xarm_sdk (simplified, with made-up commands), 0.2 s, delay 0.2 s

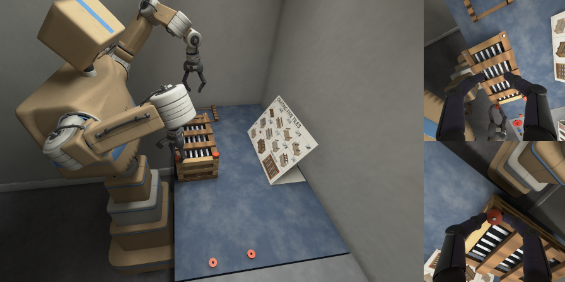R 278 -83 173, 0 -1 -100, -57 82 -1, 25, tips 0 -21 146, 0 20 146. L 380 209 350, 0 0 -100, 94 -34 0, 34, tips 0 26 146, 0 -25 146. Base. Camera 333 -691 821, 12 73 -68, 99 -14 2
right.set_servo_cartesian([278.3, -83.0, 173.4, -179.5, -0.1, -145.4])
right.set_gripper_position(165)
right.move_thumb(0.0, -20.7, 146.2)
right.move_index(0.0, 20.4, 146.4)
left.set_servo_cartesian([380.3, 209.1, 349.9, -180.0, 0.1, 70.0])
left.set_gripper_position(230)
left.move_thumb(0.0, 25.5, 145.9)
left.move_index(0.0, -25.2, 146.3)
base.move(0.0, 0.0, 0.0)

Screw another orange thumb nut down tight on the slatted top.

right.set_servo_cartesian([278.3, -83.2, 174.2, -179.8, 0.0, -198.0])
right.set_gripper_position(65)
right.move_thumb(0.0, -12.5, 143.2)
right.move_index(0.0, 10.7, 143.5)
left.set_servo_cartesian([380.4, 209.1, 349.8, -180.0, 0.1, 70.0])
left.move_thumb(0.0, 25.1, 145.4)
left.move_index(0.0, -24.6, 146.2)
